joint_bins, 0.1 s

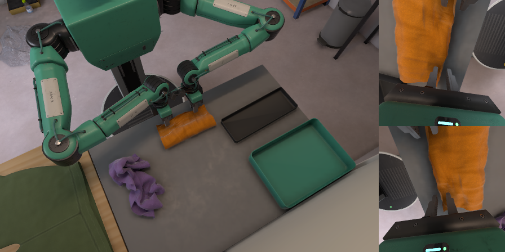R joints 83 15 -98 121 69 -89 20, 417 18 782, 20 -2 -98, 98 -4 20, 22. L joints 81 46 -99 136 63 -84 0, 419 157 779, 21 -1 -98, -98 3 -21, 22. Torso joints 515. Base. Camera 899 -113 1767, -38 19 -91, 49 87 -2

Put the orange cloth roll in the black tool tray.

130 128 131 130 132 126 128 50 131 128 131 129 134 126 128 50 128 128 128 128
